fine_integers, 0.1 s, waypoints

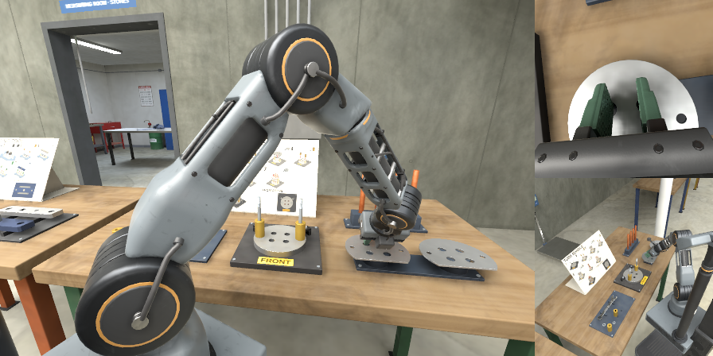R 548 -213 62, 63 24 -74, 36 -93 0, 29. Base. Camera -77 -261 392, 83 49 -28, 50 -86 -1
54827,-21313,6167,-27725,-5111,-10648,2949,0,0,0

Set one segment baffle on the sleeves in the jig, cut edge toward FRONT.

54812,-21359,6239,-27723,-5114,-10641,49,13,0,-6
